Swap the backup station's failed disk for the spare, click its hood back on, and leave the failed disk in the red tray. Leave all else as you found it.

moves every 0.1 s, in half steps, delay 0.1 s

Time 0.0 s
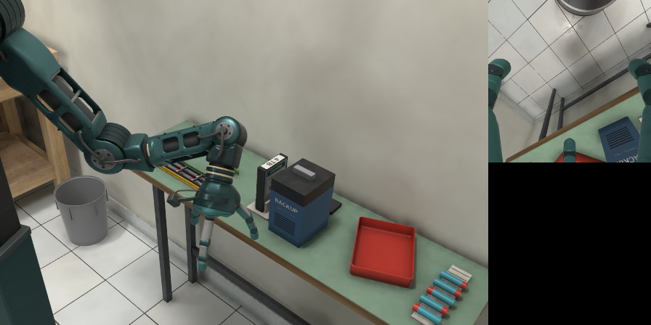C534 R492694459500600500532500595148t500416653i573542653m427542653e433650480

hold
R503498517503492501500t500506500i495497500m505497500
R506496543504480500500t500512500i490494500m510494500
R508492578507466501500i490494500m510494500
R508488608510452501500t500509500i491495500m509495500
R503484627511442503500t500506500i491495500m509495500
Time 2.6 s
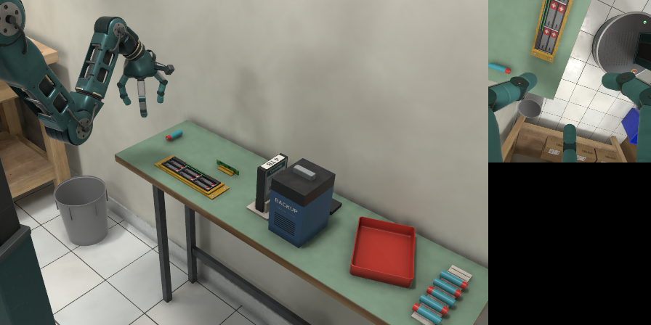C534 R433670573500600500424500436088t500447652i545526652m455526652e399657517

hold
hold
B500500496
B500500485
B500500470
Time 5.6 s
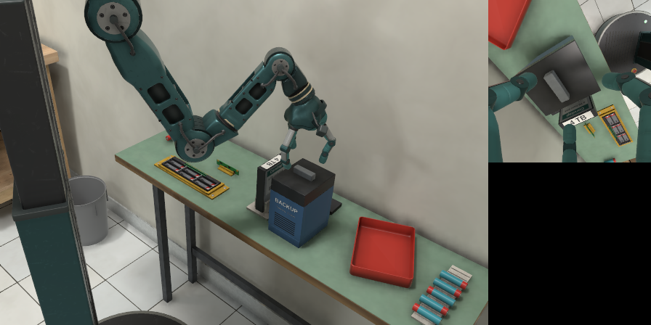C534 R542671510499600500403499522088t500447652i545526652m455526652e476656504

hold
hold
hold
hold
hold
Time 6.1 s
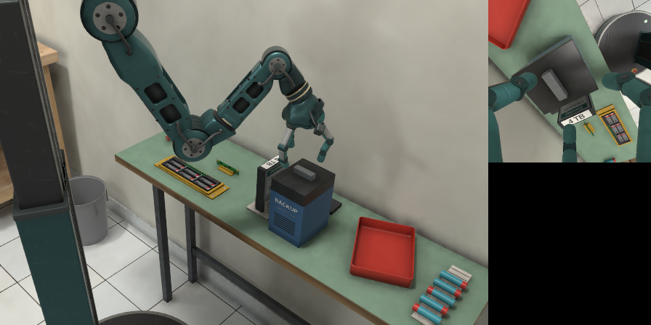C534 R540670511500600500402500522088t500447652i545526652m455526652e475656504

hold
hold
R499514503 B500500500
R504536507
R507556508
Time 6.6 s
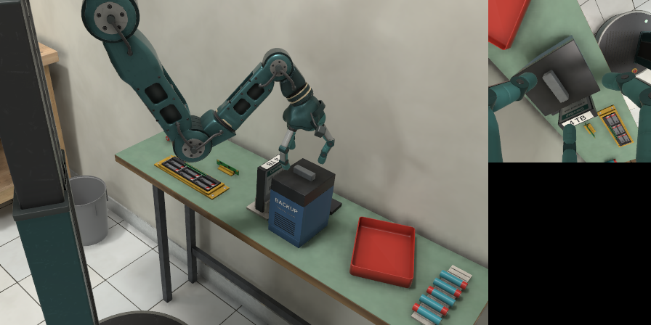C534 R541674511500600500402500522088t500447652i545526652m455526652e473657504

R507566508t500503500i497499500m503499500
R503558505t500509500i493496500m507496500
R499540503t500512500i489494500m511494500
R498520501t500512500i490494500m510494500
Rt500512500i490494500m510494500
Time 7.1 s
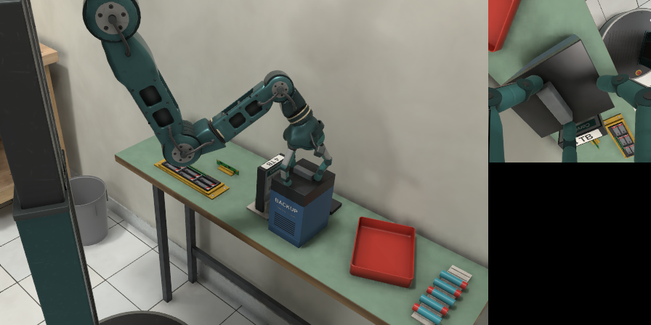C534 R542686512500600500402500522068t500457652i536521652m463521652e468660503

R500502500t500498500i490494500m499500500
Rt500506498i494497498m508496498
Rt500519494i481489492m524486491
Rt500532489i471483483m537479482
Rt500534487i470483482m540477479
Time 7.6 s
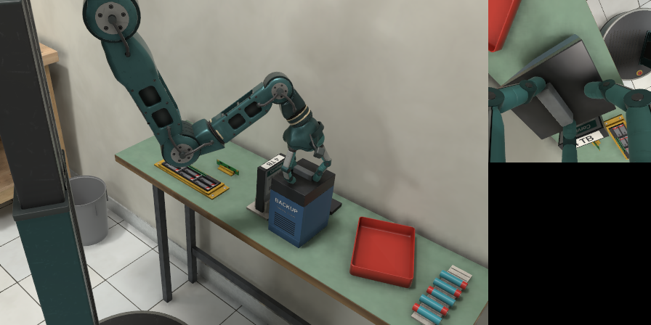C534 R542686512500600500403500522049t500459652i515509646m465520652e468660503

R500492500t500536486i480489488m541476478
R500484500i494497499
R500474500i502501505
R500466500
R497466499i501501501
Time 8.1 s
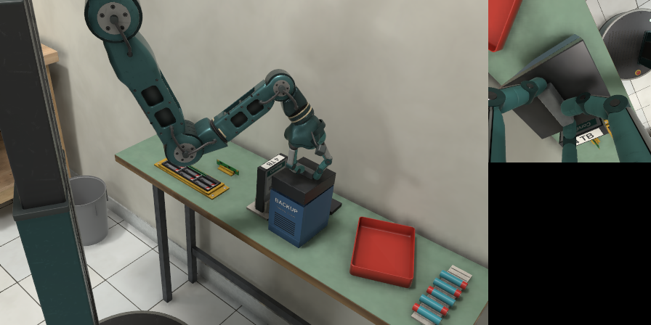C534 R542682512500600500402500522037t500460652i500500639m465520652e470659503

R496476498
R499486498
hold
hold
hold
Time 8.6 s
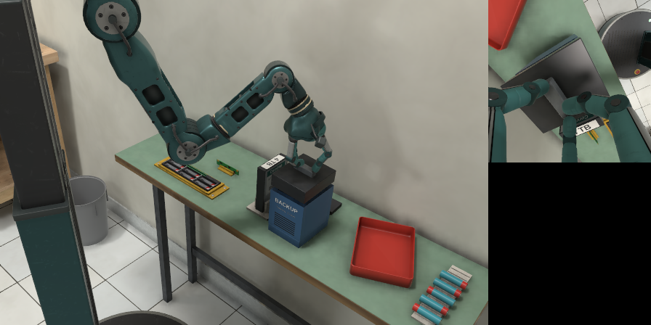C534 R542679512500600500402500522000t500488642i500500638m490506642e471658503

Rt500483510i525515514m484509510
hold
R501502502
R501508502t500495502
hold
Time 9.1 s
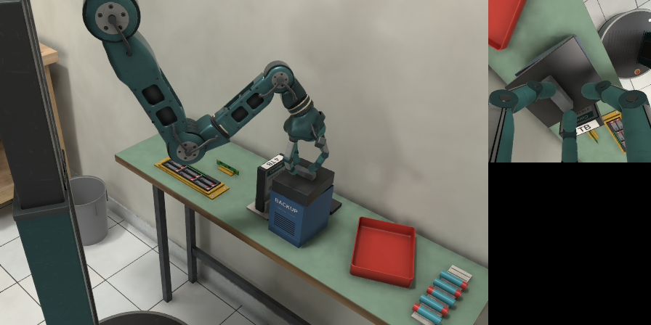C534 R542680512500600500402500522040t500471653i524514652m475514652e471658503

hold
Rt500499500
R500498500t500494500i504502500m496502500
R500496500t500489500i509505500m491505500
R500494500t500485500i513508500m487507500
Rt500483500i516509500m485509500
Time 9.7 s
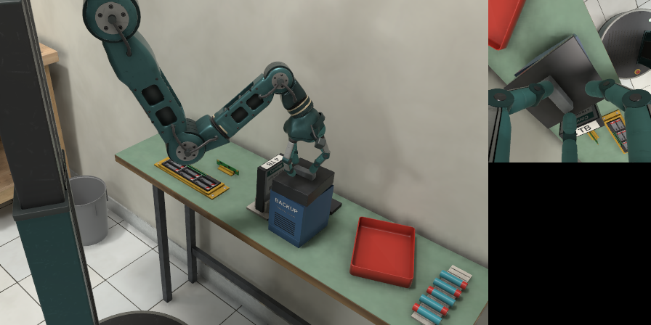C534 R541680512500600500402500522053t500464652i530517652m470517652e471658503

Rt500485500i514508500m487508500
Ri509505500
hold
Rt500499500
R500494500
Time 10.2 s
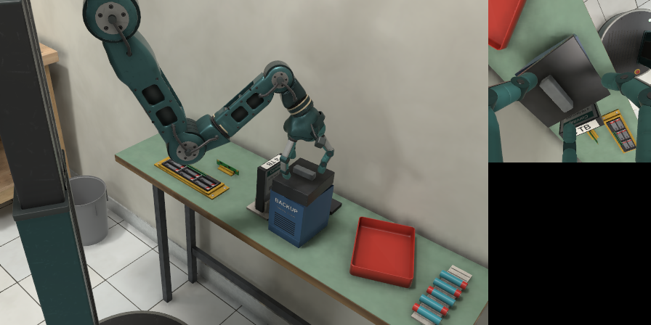C534 R541679512500600500402500522088t500447652i545526653m455526652e471658503

R500482500
R500478500
hold
hold
R500500500
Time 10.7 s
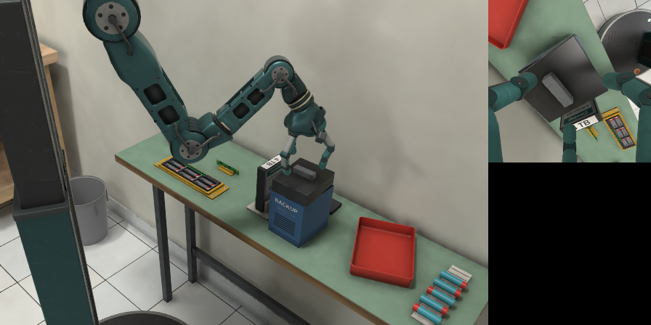C534 R541676512500600500402500522088t500447652i545526653m455526652e473658504

hold
R502504499500498500500
R502510499500494500500
R501522497500490500500
R501536497500488500500
R501542497500492500500t500506500i495497500m505497500
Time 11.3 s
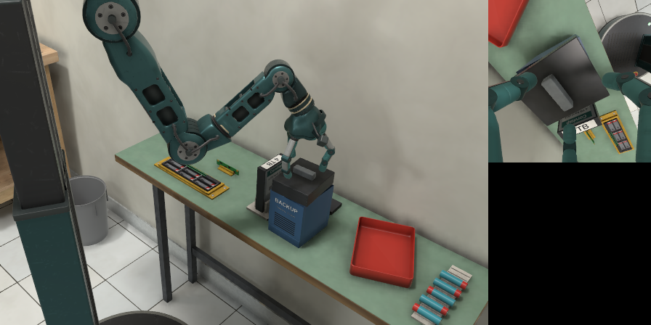C534 R542681512500600500401500516088t500447652i545526653m455526652e470659503

R499536498499496498500t500511500i490494500m510494500
R500522500t500512500i490494500m510494500
R500510500500500500500t500512500i490494500m510494500
Ri489494500m510494500
Rt500501500i493496500m501500500
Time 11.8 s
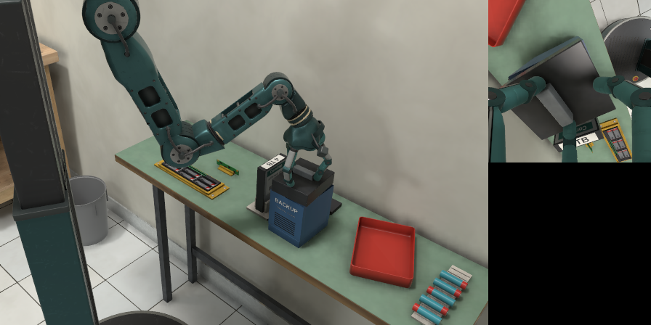C534 R542686512500600500401500514064t500459653i533519653m463521653e468660502

Rt500512496i487493495m516491495
Rt500525491i475486487m531482486
Rt500535486i467481479m541476478
R500492500t500533487i476486485
R500478500t500535486i488493494m542476477
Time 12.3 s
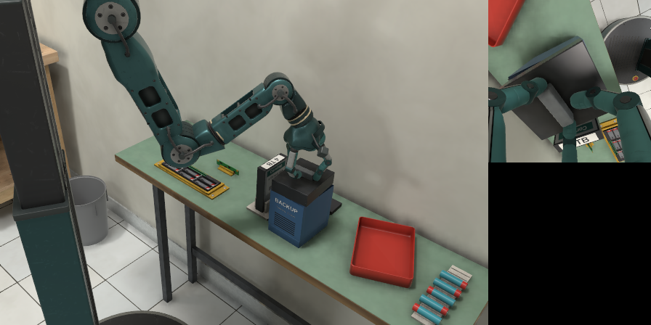C534 R542685512500600500401500514038t500461652i498499635m465520652e468660502

R500468500i500500503
R500466500i503502505
R500472500
Ri500500501
Ri499499498
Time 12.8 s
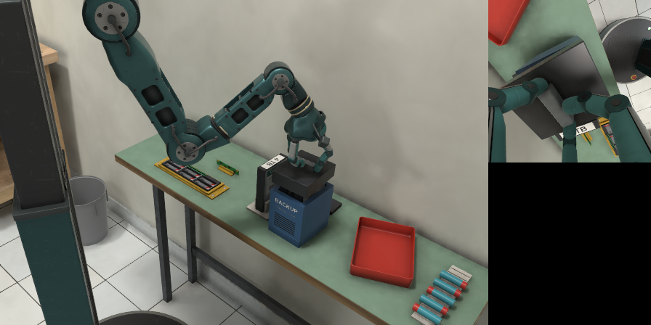C534 R542679512500600500401500514037t500461652i500500639m464521652e471658503

hold
hold
R500478500i500500501
R497458506
R481448527
R462454551
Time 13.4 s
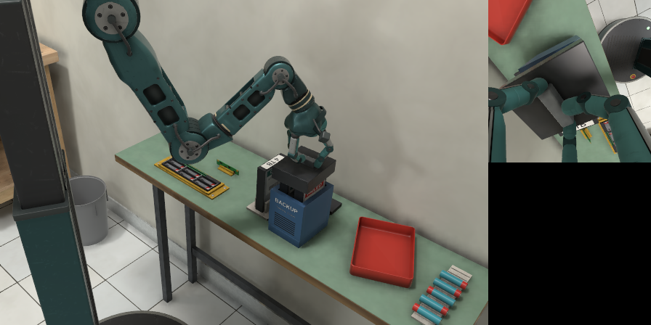C534 R541673513500600500401500515037t500461652i499500638m464521652e474657504

R446476572500502500500
R437502584
R433522588
R435528588
R436528587501502502500
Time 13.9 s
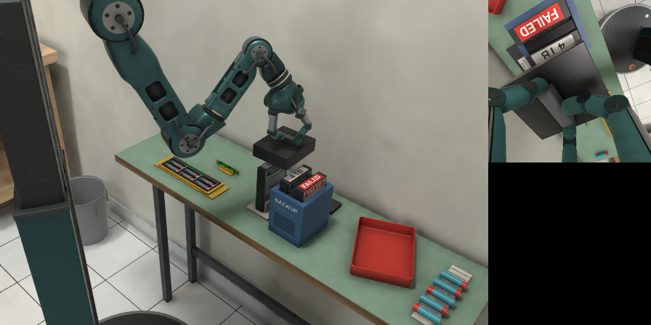C534 R526672533501600499401501515037t500461652i499500639m464521652e465659512

R435528585
R435528585502502499500
R436528587502502499500
R436528587
R436528587501502502500
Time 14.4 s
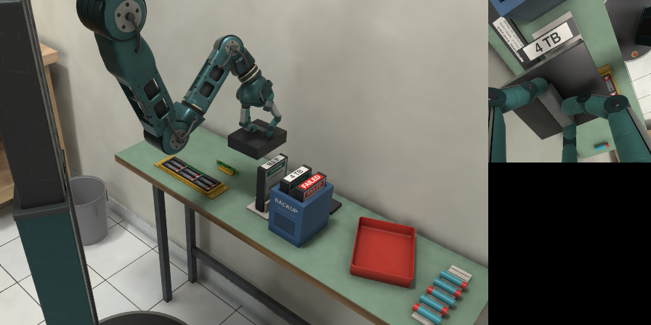C534 R509679555501600500402501517037t500461652i499500639m464521652e456660518

R436528587i500500499m543477477
R436526587m543477477
R435528585501502502500m543477477
R436526587502502499500m543477477
R435528588502502499500m543477477
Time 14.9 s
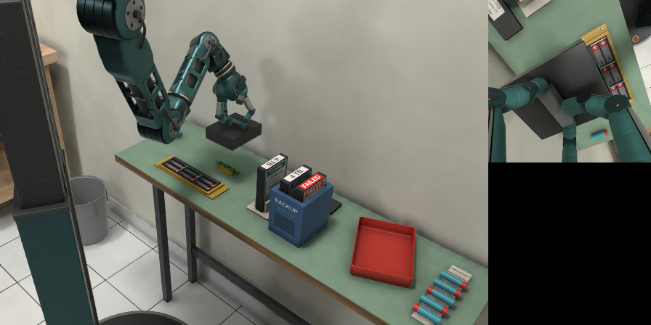C534 R492687578500600499402501519037t500461652i499499638m464521652e451658528

R436528587i500500501m543477477
R437532584m543477477
R440538580503502501500m543477477
R449558568m543477477
R462578551i500500499m543477477
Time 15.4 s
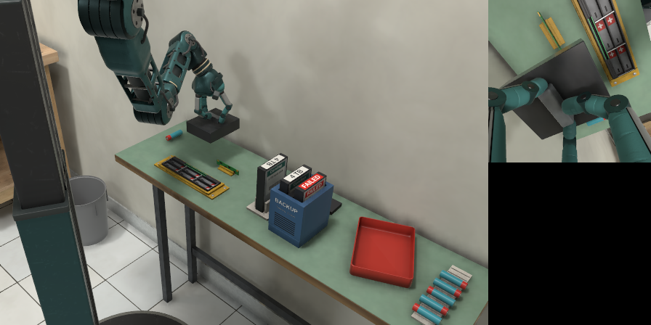C534 R476696600501600500402501520037t500461652i499500639m464521652e446652541

R479588528m543477477
R493586508m543477477
R500570500m543477477
R502554496i500500501m543477477
R502536499m543477477
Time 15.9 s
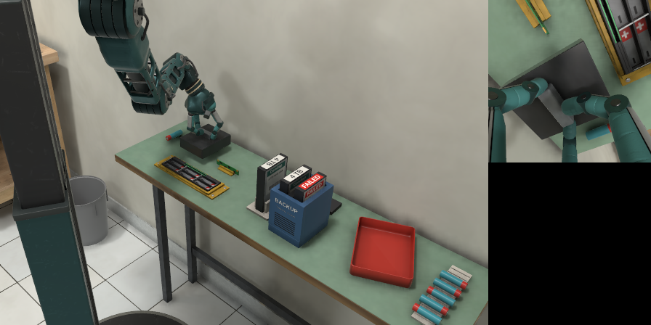C534 R472717605501600500402501521037t500461652i499499638m464521652e445649544

R501526497m543477477
R500514500500500500500m543478477
Ri500500499m543478477
Rm543478477
Rm544478477
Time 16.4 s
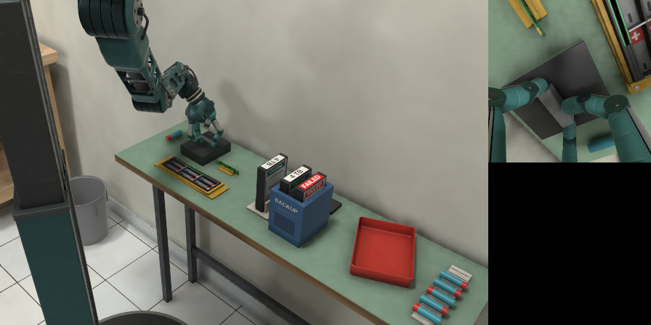C534 R472721605501600501402501521037t500461652i499499638m464521652e445649545

Rt500526491m535482485
R499500498t500509498m513494497
R501498497t500499500m500500501
Rt500499500i501501501m499501500
Rt500499500i502501501m499501500
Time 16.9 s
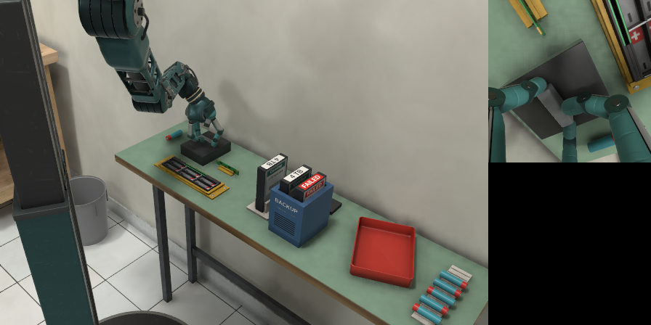C534 R472721605501600501402501521041t500458652i499500638m462522653e445649545

R500500500t500499499i503502501m499501499
Rt500495500i511506505m496502500
Rt500488500i526515511m490506500
Rt500485500i537521512m488507500
Rt500491500i534519509m492505500
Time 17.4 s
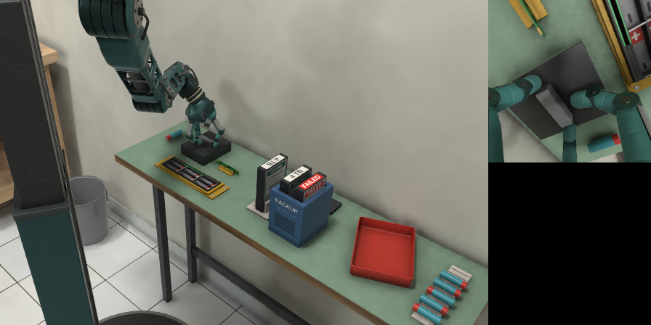C534 R472721605501600500402501521070t500448652i521512648m454527653e446649545

Rt500498500i523513504m497502500
R500496500i513507501
R500478500t500496501i511506501m496502500
R502458496t500489500i513508500m491505500
R510436485t500484500i516509500m486508500
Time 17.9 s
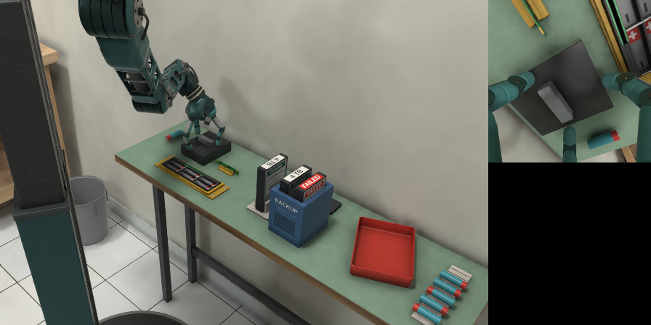C534 R472717605501600501402501521101t500441653i549528653m448530653e445650544

R523426471499502498500t500483500i516509500m484509500
R541432451498506497500t500489500m490506500
R554448433496508498500i506504500m497502500
R564464422495508496500
R567472419496510493500
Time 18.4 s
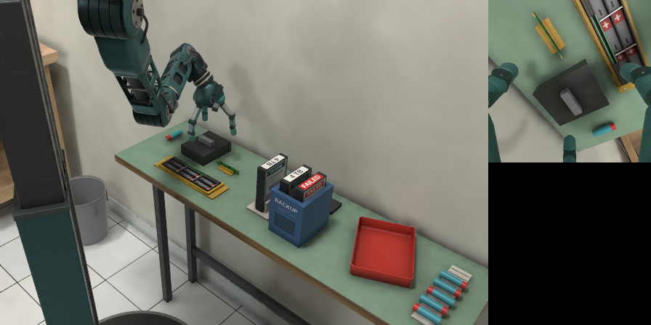C534 R483701592503600499403504525135t500424653i565538653m434538653e448655534

R567478419495512491500
R567478419494514490500
R568478420492516491500
R568478420492518491500
R568478420493518488500
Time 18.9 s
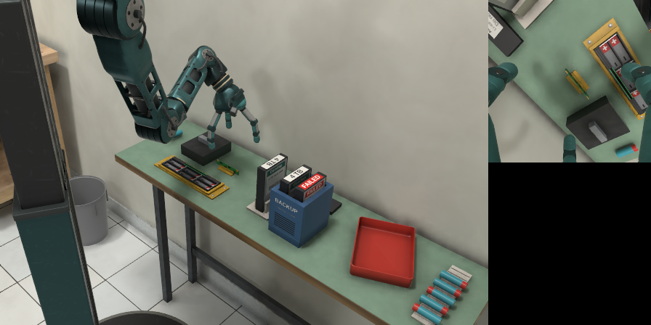C534 R501695570511599493408512537135t500424652i565538653m435538653e452659523

R566478421493518488500
R565478420493518488500
R567478419493518488500
R568478420493518488500
R566478421493518488500
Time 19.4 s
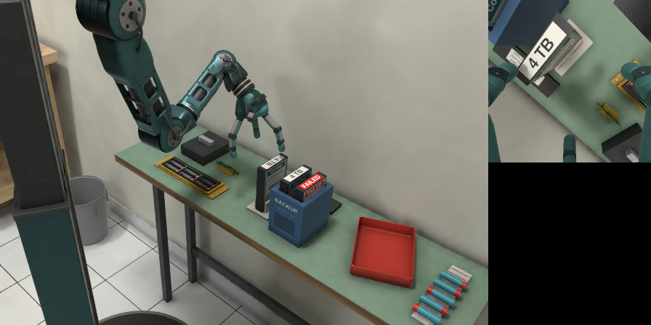C534 R519689549519597486417524551135t500424652i565538653m435538653e456660517

R566478421493516488500
R568478420494516490500
R568478420494514490500
R567478419494512490500
R566478421495510491500
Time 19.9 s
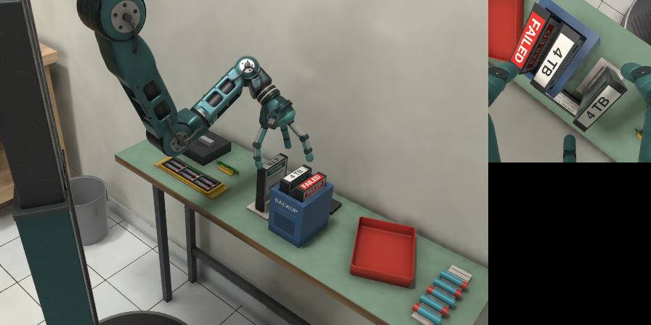C534 R537684527525594478427534560135t500424652i565538653m435538653e461660513

R566478421496510493500
R563478425497508495500
R556480432
R542484449
R529490465499502498500
